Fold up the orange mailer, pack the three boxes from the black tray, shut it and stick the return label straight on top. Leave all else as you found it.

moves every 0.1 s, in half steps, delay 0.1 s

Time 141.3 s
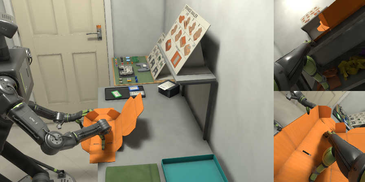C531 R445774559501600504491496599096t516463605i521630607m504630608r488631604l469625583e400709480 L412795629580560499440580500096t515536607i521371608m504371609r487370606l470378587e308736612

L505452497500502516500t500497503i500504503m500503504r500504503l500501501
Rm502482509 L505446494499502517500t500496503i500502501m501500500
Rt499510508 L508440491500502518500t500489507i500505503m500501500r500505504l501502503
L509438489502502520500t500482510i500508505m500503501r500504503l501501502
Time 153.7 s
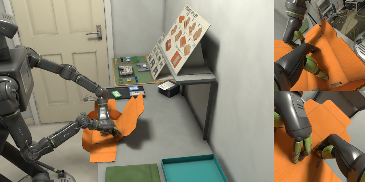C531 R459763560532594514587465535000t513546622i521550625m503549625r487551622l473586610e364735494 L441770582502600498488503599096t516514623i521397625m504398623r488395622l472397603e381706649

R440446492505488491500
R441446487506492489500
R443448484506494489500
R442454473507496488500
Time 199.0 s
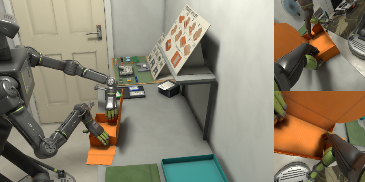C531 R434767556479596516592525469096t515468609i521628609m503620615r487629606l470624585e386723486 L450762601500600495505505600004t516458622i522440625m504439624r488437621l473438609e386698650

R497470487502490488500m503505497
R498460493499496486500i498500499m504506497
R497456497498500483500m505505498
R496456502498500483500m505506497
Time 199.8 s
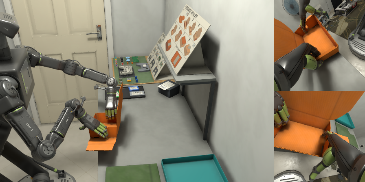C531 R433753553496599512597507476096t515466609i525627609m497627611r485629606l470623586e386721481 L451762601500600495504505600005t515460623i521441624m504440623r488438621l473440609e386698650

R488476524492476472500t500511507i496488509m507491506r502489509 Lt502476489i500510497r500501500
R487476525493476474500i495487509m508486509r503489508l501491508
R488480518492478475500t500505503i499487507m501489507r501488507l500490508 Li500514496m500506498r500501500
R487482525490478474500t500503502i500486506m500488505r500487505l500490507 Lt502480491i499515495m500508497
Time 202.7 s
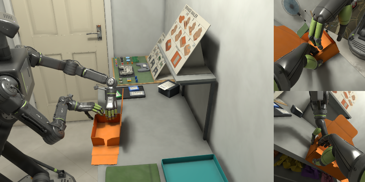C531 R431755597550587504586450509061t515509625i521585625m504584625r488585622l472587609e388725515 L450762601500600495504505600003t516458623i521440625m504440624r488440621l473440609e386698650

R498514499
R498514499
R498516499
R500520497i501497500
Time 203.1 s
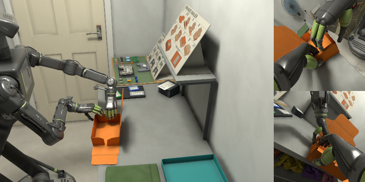C531 R431757597551586506586449509062t515509625i520587625m504584625r488585622l472587609e387725514 L450762601500600495504505600003t516458623i521440625m504440624r488440621l473440609e386698650

hold
Ri501494501
Ri501492501
Ri501491501 Lt500480491i499514495m500509496r500502500
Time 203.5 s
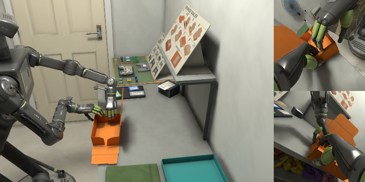C531 R431758597552585506585448509063t515509625i521589625m504584625r488585622l472587609e387726514 L450762601500600495504505600003t516458623i521440625m504440624r488440621l473440609e386698650

Ri501491501
Ri501490501
R501516496i501489501
R501522496
R498526496i501488500
R498530496
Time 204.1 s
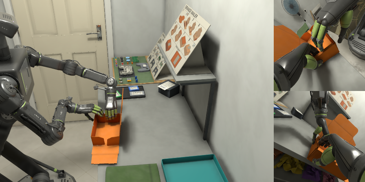C531 R431758597553585507584447508063t515509625i521589625m504584625r488585622l472587609e387726514 L450762601500600495504505600004t515459623i521440625m503440624r488440621l473440609e386698650

R498532496i501485500 Lt501480491m501508495r500503499
R499532494
Ri501481500
Ri501479500
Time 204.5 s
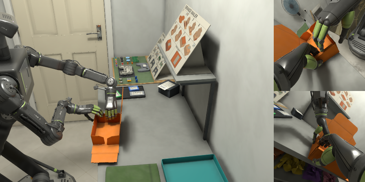C531 R431759598554584507584446508064t515509625i521592625m504584625r488585622l472587609e386726514 L450762601500600495504504600004t515459623i521440625m504440624r487441621l473440609e386698650

Ri501478500
Ri501477500
Ri500475500
R502526494i500474499 Lt502477489i499515494m501509496
R501518493i500473499 Lt502475488i499516494r501503499
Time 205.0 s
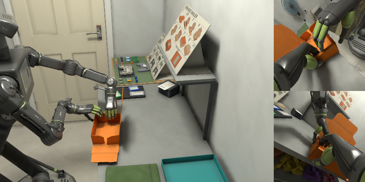C531 R431759598554584507583445508064t515509625i521591625m504584625r488585622l472587609e386726514 L450762601500600496504504600004t515459623i521440625m504441623r487441621l473440609e386698650

R501508493i500472498e508496499
R499498494e511494499
R495492496i500475497
R493486496 L499498502494500498500
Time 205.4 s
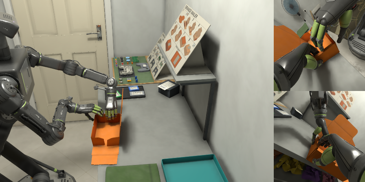C531 R432757597553585506584447508060t515509625i521583626m504584625r488585622l472587609e388725514 L450762601500600495505505600003t515459623i521440625m505440624r488441621l473440609e386698650

R493482496 L499498502487498500500
R495488496i500492498 L499498502484498500500
Ri500501500 L499498502483500499500
Ri500515502 L499498502484500497500
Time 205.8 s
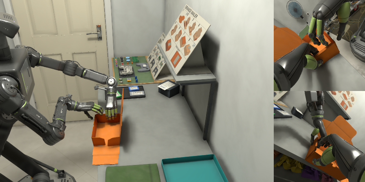C531 R431754597550586505586450509050t515509625i521563623m504584625r488585622l472587609e388725514 L450762601500599488504512599003t515458623i521440625m505440624r488441621l473440609e385700650

Ri500519502 L499498502486500499500
Ri500516501 L499496502484500500500
L498496499484500500500t501477489i499518493m500510495
L498496499490500500500
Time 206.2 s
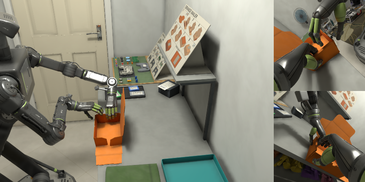C531 R431754597550587505586450509059t515509625i521581625m504584625r488585622l472587609e388725514 L450762601500597476504524597003t516457622i521439626m505440624r488441621l473440609e384702649

hold
hold
hold
hold
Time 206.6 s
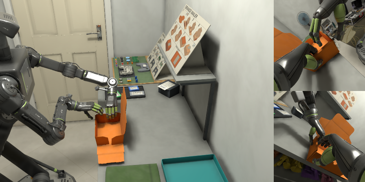C531 R431754597550587505586450509060t515509625i521584625m504584625r488585622l472587609e388725514 L450762601500596471505528596003t516457622i520439626m504440624r488441621l473440609e384702649

hold
hold
Lt500478489i500519492r500503499
hold
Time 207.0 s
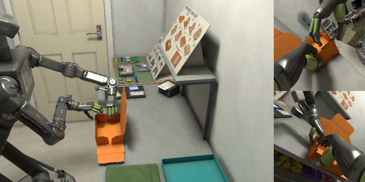C531 R431754597550587505586450509060t515509625i521584625m504584625r488585622l472587609e388725514 L450762601500596472505528596003t516457622i520439626m504440624r488441621l473440609e384702649

L496496499
hold
hold
hold
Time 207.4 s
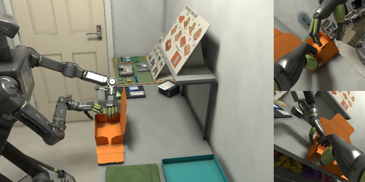C531 R431754597550587505586450509060t515509625i521584625m504584625r488585622l472587609e388725514 L450762601500596472505528596003t516457622i520439626m504440624r488442621l473440609e384703649

R499502494500494500500 Lt499479490m500511494
R500508490500490500500
R502510488500488500500
R500510490500488500500 L498496496502500501500
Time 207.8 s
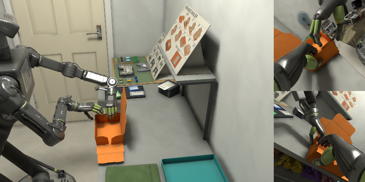C531 R431755596550587507586450512060t515509625i521584625m504584625r488585622l472587609e389725511 L450762601500596472505528596003t516457622i520439626m503440624r488442621l473440609e384703649

R499510494500492500500 L498496496507500501500
R497510497 L498496496513500500500
R497512497 L498496496517500501500e508484506
R497514497i500499501 L498494496519500502500
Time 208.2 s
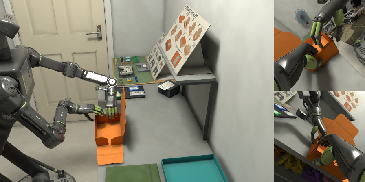C531 R431757595549586510585450517061t515509625i521585625m504584625r488585622l472587609e389725508 L450762601500597477504523597003t515458623i520439626m503441624r488442621l473440609e384702649

R498518496i500497501 L498496496517500501500
R500522497 L499498494517500501500
R501524496i500493501 L498498496519500502500
R501526496i501491501 L498498496516500503500t499477489m501509496
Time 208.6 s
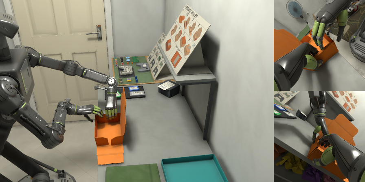C531 R431758595551585511584448517063t515509625i520590625m504584625r488585622l472587609e389725508 L450762601499600491504509600003t515458623i520440625m503441623r488443621l473440609e386699650

Ri501489501 L498500496509502502500
Ri501487501 L498500499
Ri501486501 L498500499502500501500
Ri501484501
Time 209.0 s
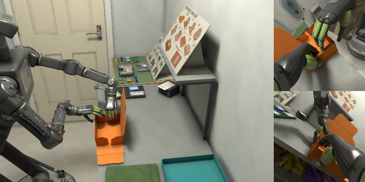C531 R431758595552584512583446516064t515509625i520592625m504584625r488585622l472587609e388726508 L450762601498600499504501600003t515459623i520440625m503442623r488443621l473440609e388697649

Ri501483500
Ri501481500
Ri501480500
R501524496i502480500 L498500499504500501500
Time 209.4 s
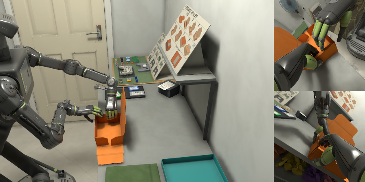C531 R431758595553584512583446516064t515509625i520591625m504584625r488585622l472587609e388725508 L450762601497600499504501600003t515459623i520440625m503442623r488443621l473440609e388697649

Ri502479499e506496499 L498500499510500500500
Ri501478499 L498500499513502500500
Ri500477499 L500500497514502501500
Ri500477499 L498500499513500503500
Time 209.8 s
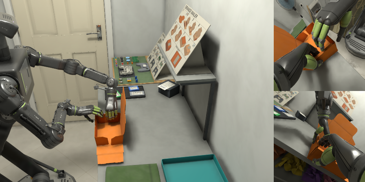C531 R431758595553584512583446516063t515509625i522589625m504584625r488585622l472587609e389725508 L450762601497600505504495600003t515459623i520440625m503442623r488443621l473440609e389696648

Ri500476499 L498500499512500502500
Ri500475498 L498500499513500500500
Ri500474498 L498500499514500501500t500475488i500517493m501507496
Ri500474498 L498502499513500503500
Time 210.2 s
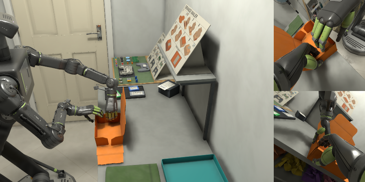C531 R431758595553584512583446516063t515509625i521589625m504584625r488585622l472587609e389725508 L450762600496599515504485599004t515460623i520440625m503442623r488444620l473440609e391694647

Ri500473498 L500502500512500502500
L499500502
Ri500472497 L497500503504502501500
R495526496494498511500
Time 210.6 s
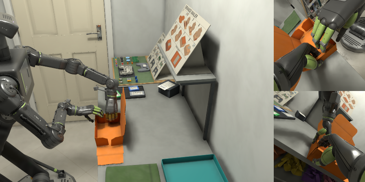C531 R432758595553584512582446516062t515509625i521587625m504584625r488585622l472587609e389725508 L450762600495597522504478598004t515460623i520440625m503442622r488444620l473440609e392693645

Ri500472497
hold
Ri500471496
R494528498 Lt499478490i500515494m501506497r500499500
Ri500471496 Lt497485493i501511496m501505498r500498501
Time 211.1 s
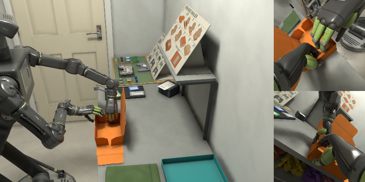C531 R432758595553584512582446516062t515509625i521587625m504584625r488585622l472587609e389725507 L450762600495597523504477597004t515460623i520440625m503442622r488444620l473440609e392693645

Ri500470496 Lt498488495i501509497m501503499
Lt498491497i501507498m500502500l500499500
Lt498492497i500506498m500501500r500501500
Ri499470495 Lt498493498i500505499m500500501
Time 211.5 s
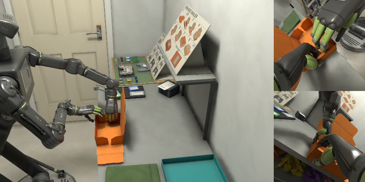C531 R432758595553584512582446516061t515509625i522586625m504584625r488585622l472587609e389725508 L450762600495597523504477597005t515461624i521439625m504442623r488442621l473440609e392693645

Lt499494498
L499500502500500500500t499495498i500504499l500499500
Ri500469495 Lt499494498
Ri500469495 Lt499495498m501500500
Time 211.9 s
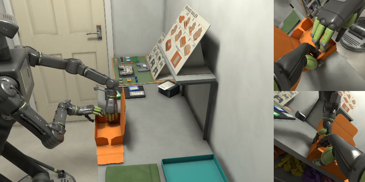C531 R432758595553584512582446516061t515509625i521586625m504584625r488585622l472587609e389725508 L450762600495597523504477597007t515461624i521439626m504441624r488443621l473439609e392693645

hold
Ll500499500
Lm499500500
Lt500496499i500503499m499500500
Lt500499500i500501500m500501500
Lt500501500i500499500m501499500r500499500
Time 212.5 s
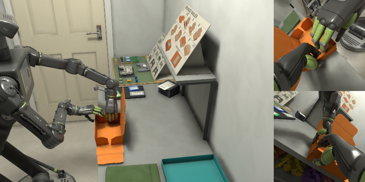C531 R432758595553584512582446516061t515509625i522585625m504584625r488585622l472587609e389725508 L450762600495597523504477597007t515461624i521439625m504440624r488443621l473437609e392693645

Ri499469494 L499498502t500503500i500497500m501497500r500496500l500497500
R493526496 L499492502498500499500t500505500i500495500m500494500r500494500l500495500
R493508496 L499468502488492495500t500519500i500484499m500483500r500482500l500487501
R491490495 L499442504478486492500t500509501i500494500m500494501r500493500l500496500e477488553
R493476496 L496432507474482491500t500513500i500491500m500491501r500489500l500491500e470486561
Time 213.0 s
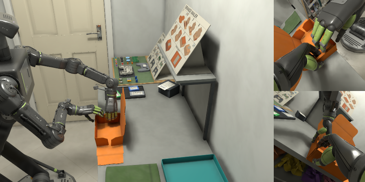C531 R432757595552585512583447516059t515509625i521581625m504584625r488585622l472587609e390725508 L450759600496598519501481598022t515469624i522431625m505432624r488435621l473431609e391693648

R495470493496498507500t500498500i499487498m500503500r500502500l501501501 L495434509472480493500t500502500i500503500m499502500r500499500l500499500
R501466480495488509500t500498500i500500501 L490448515474478494500m499501500
R502468466493474512500i500522505m500503500r500503500l500502500 L488458521475476492500t500493500i499506500m500505500r500505500l500505500
R503472458493468515500t500496500i501528504m500504500r500504500l500504499 L483466527478474492500t500495500i499505500m500504500
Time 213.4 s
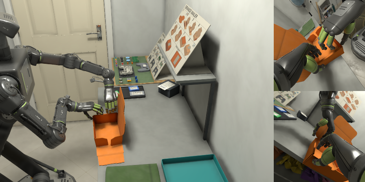C531 R431751594547588511585452522050t515507625i520559622m504586625r488587622l473588609e392723504 L450746603500600499486501599035t515478624i522427625m504428625r488427621l473425609e383691661

R503472458493468515500t500499500i500524502m500501500r500502500l500502499e535456426 L479470532479474493500t500490500i500510500m500510500r500510500l500509500
R503476461493468515500t500495500i500516500m500505500r500505500l500505498e533450431 L478474533479474493500t500497500i500505500m500503500r500505500l500505500
R506480464493466515500i500509500e529446433 L479476538478474495500t501492498i500504499m500502499r500505500l500505500
R510484469491466514500t500495500i500507500m500505500r500505500l500504498 L480476540479474493500t500497500i500505500m500504500r500504500l500505500
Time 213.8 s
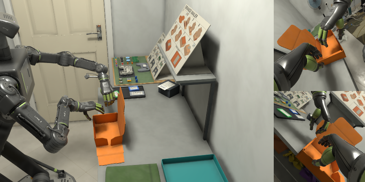C531 R432746585534593516581462545070t515504625i521588626m504590625r488590622l473591608e399714488 L446739609508598483467518593018t515469624i521436625m504436625r488436621l473434609e370692673

R513488472491468511500t500495500i500505500m500505500r500504500l500504498 L482476544479474491500i500504500m500504500r500505500l500505500
R514490473491468508500l500503499 L482478550479476491500t499499501i500504501m500504501r500505500l500505500
R516494474491466508500t500497500i500503500m500503500r500503500l500503499 L484480551479478491500t500497500i500505500m500505500r500505500l500505500
R519496477490466510500m500502500 L489488532488486493500t500496500i500505500m500505500r500505500l500505500
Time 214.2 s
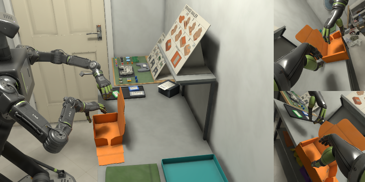C531 R434743579522596517569472567083t515498625i521596626m504596625r487596622l472597606e404702477 L442734619519594470452535580012t515466624i521440625m504439625r488441622l473439609e355692681

R521498478489466507500t500497500i500503500m500503500r500503500l500502499 Lt500496500i500507500m500505500r500505500l500505500
R521500478489466507500m500502500 L500498497t500496500i500506500m500505500r500505500l500505500
R521502478491466508500t500497500i500502500m500503500r500503500l499503498e528430494 Lt500496500m500505500
R521500481489466507500e529428503 Lt500495500m500505500
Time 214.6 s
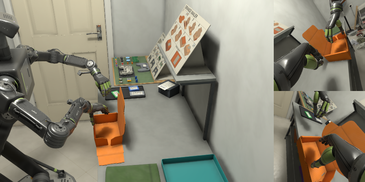C531 R438743575513598513550482585090t514494625i521599626m504599625r487599622l473598605e409689471 L441733623524591466448541575001t515462624i521447626m504445625r488447622l473445610e349692683

R519498480489466507500t501498500i500502500m500503500r500503500l500503499 Lt500494498i500505498m500502499
R518500481489466507500 Lt502481492i499511495m500505497
R521502481489468507500t500498499i500502499m500502500r500503500l500504498 Lt503472486i498516492m501507496
R521506481489468507500 Lt505469483i498518491m501508496
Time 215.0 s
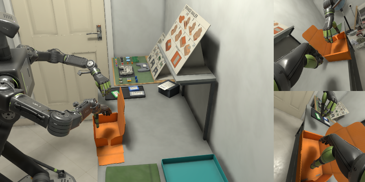C531 R443743571506599508527491596095t515492624i521602625m504602625r487602622l472600604e415674473 L441733623523591466448541575000t515458624i521449626m504450624r488449622l473447609e349692683

R520514482491466505500t500498499i500502499m500502500l500502499 Lt505471485
R516538487493468505500 Lt505474486i496517492
R515564489493474505500t500499500
R509584492496486502500e499552536 Li498519491
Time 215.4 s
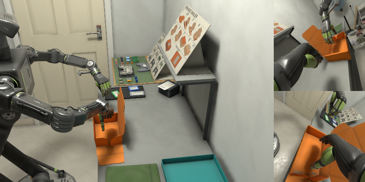C531 R448748567501600502503498600096t515490623i521603625m504604625r487604622l472603603e417676478 L441733623523591467448541575000t514452622i521449626m505450625r488449622l473447609e349692683

R505590497e495552532
R501566498
R498534499
R498518499
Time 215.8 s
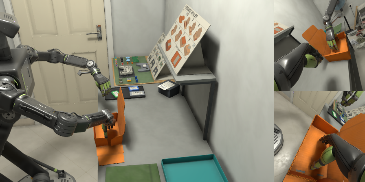C531 R450766566500600500497500600096t515489623i521604625m504604625r487604622l472603603e416686484 L442733623523591467448541575000t514452622i522449626m505450625r488449622l473447609e349692683

R497518497
R498510499
R495508496
R488508495
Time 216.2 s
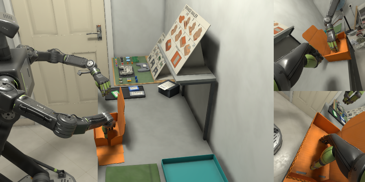C531 R450769567501600501498499600096t515490623i521604625m504603625r487604622l472603603e415689485 L441733623524591467449541575000t514452622i522449626m505450625r488449622l473447609e349692683

R478508495m500501501
R471508494
R469508493m502501501
R468508492
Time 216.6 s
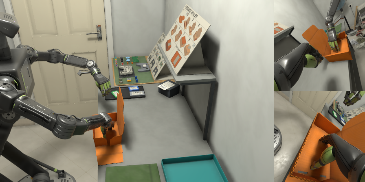C531 R448769566501600502498498600096t515490623i521604625m502606625r487604622l472603603e414688483 L442733623523591466449541575000t514452622i522449626m505450625r488449622l473447609e350692683

R469508493m503498501
R469508493
R471508491m503496501e504494501
R479508493m503495501
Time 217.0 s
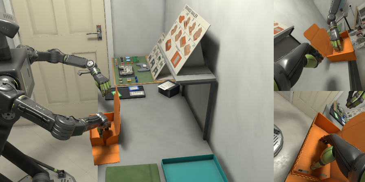C531 R443769566502600502498498600096t515490623i521604625m503608625r487604622l472603603e414687480 L441733623523591466448541575000t514452622i522449626m505450625r488449622l473447609e349692683

Rm503494501
Rm503493502
Rm503493502
Rm503493502
R491514492m503492502
R491518492m503492502
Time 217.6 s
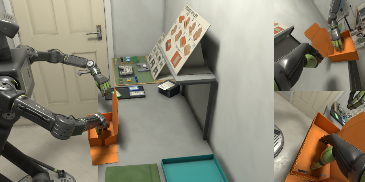C531 R441769566501600502498498600096t515489623i521604625m503607625r487604622l472603603e414686480 L441733623523591466448541575000t514452622i522449626m505450625r488449622l473447609e349692683

R491524492m503492502
R491526492m503492502
R489526491m503492502
R490526490
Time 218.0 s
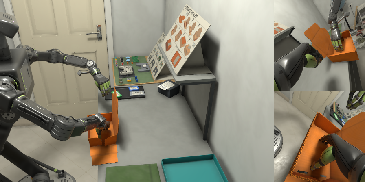C531 R441769566502600504499496600096t515488623i521604625m504606624r487604622l472603603e414687480 L441733623524591467449541575000t514452622i522449626m505450625r488449622l473447609e350692683

Rt500502501m502492503
Rt500503501
Rm501492503 L504498501
R489530488t499504501m501492503 L530500514500502500500
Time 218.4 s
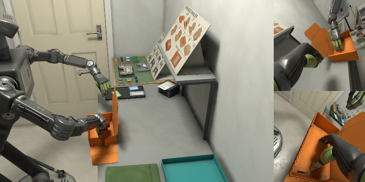C531 R441769567502600504499496600096t516488623i521604625m505605625r487604622l472603603e414688480 L441733623523591466449541575000t514452622i522449626m505450625r488449622l473447609e350692683

R489532488 L556504523500506500500
R489534488 L567508506500508500500e565512465
L568510483500506500500
Rt499505501m500492503 L560514461
